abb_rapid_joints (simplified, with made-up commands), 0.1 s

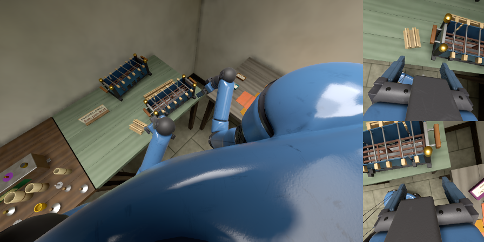R joints 32 10 117 24 -109 -39, 493 -377 184, 43 18 -88, 32 -95 -3, 94. L joints -52 3 123 -37 -109 53, 410 -3 185, 56 20 -80, 32 -95 -2, 94. Torso joints 705. Base. Camera 85 -26 810, 39 -18 -90, -42 -91 0
T_ROB_R: MoveAbsJ [32.4,10.0,117.1,23.7,-108.5,-39.1], v10, fine, tool0;
T_ROB_R: g_MoveTo 94.0;
T_ROB_L: MoveAbsJ [-52.2,2.9,122.8,-36.8,-108.7,52.8], v10, fine, tool0;
T_ROB_L: g_MoveTo 93.9;
Set_torso [705.4];
Set_base [0.0,0.0,0.0];

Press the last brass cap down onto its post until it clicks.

T_ROB_R: MoveAbsJ [32.4,10.1,117.0,23.6,-108.5,-39.1], v20, fine, tool0;
T_ROB_L: MoveAbsJ [-52.6,1.3,124.1,-38.2,-107.9,53.0], v80, fine, tool0;
Set_base [0.2,-0.1,0.0];
